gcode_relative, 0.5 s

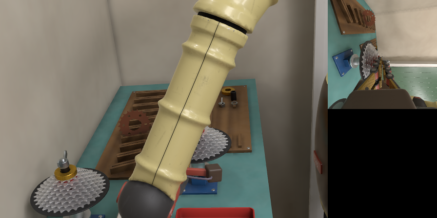R 480 78 144, -23 -97 -12, -3 -12 99, 1. Base. Camera 445 867 577, 9 -90 -43, -99 -4 -12

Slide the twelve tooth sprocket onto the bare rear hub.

G91 G1 X0.1 Y1.3 Z-0.2 A6.5 B-1.3 C0.2 S0.4
